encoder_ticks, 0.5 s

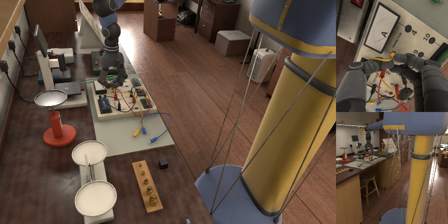R joints 70 45 -99 97 -69 -18 -72, 702 -279 834, 2 0 -100, -85 -53 -1, 0, tips 0 -7 156, 15 12 157, -15 4 160. Torso joints 892. Base. Camera 733 730 1431, -24 -77 -59, -97 23 9
2846,2555,926,3151,1268,1847,1233,0,0,-7,156,15,12,157,-15,4,160,892,0,0,2048

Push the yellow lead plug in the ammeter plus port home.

2842,2558,926,3156,1271,1847,1233,0,0,-5,157,15,8,159,-15,0,159,891,0,0,2048
